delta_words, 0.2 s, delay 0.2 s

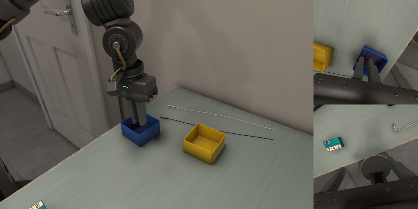R -382 302 209, 0 100 0, -77 0 -64, 110. L -59 359 467, 9 99 -6, -85 10 51, 12. Camera 431, -2 56 83, 100 4 0

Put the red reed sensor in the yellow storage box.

R right 0 L left 1 down 8 away 1 tipaway 2 cw 1 tipleft 2
